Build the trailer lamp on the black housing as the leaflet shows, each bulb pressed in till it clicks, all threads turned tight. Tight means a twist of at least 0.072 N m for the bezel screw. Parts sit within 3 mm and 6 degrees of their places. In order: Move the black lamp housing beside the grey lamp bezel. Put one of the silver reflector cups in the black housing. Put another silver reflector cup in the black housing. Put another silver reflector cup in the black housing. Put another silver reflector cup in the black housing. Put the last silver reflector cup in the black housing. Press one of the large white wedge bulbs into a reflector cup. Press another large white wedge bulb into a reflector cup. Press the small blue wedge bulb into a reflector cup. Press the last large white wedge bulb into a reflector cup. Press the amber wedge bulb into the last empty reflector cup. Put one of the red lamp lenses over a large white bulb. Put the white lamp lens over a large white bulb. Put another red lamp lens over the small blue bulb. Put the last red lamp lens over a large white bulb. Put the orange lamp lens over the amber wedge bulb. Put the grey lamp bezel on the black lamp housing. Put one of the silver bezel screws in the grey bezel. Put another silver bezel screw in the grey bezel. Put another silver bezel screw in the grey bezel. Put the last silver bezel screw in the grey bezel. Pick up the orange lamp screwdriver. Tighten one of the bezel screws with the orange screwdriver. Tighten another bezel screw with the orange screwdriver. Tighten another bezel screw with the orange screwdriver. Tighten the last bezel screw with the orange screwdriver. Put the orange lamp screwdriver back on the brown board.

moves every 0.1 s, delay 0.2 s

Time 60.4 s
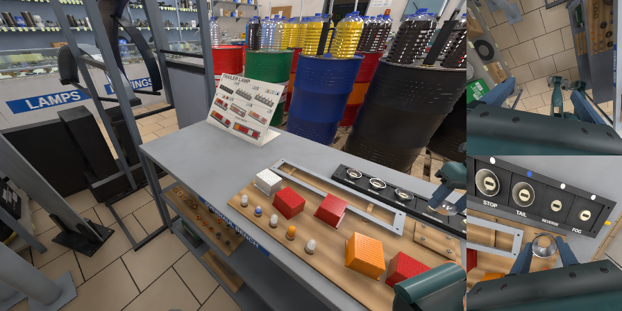C535 R648599337499600500597501478046e631548262 L389535294500600500596500527110e374510226 E484535

R521520518
R512524510
R505520503
R502511501
R500504500
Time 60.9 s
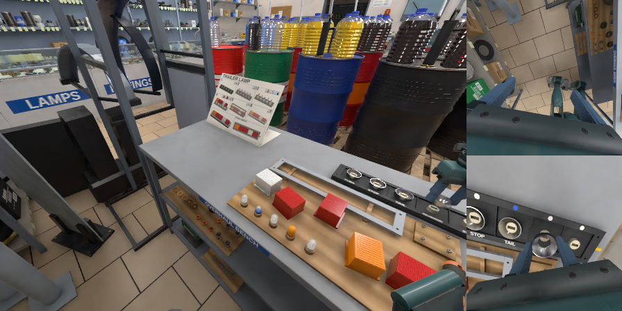C535 R656608344499600500597501477046e628543275 L389535294500600500596500527110e374510226 E484535

R500501500
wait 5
R500501500
R500502500
R500504500
R500505500
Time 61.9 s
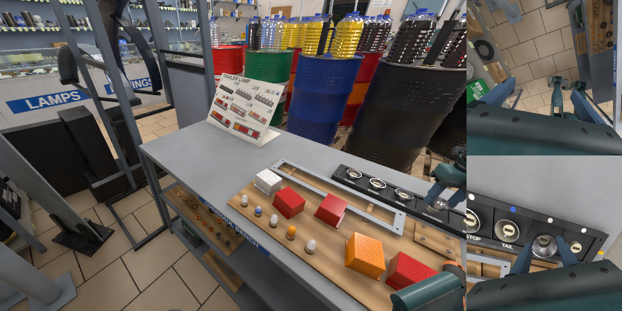C535 R656610344499600500597501477046e628543275 L389535294500600500596500527110e374510226 E484535

R500507500
R500508501
R500508500
R500508500
R500506500
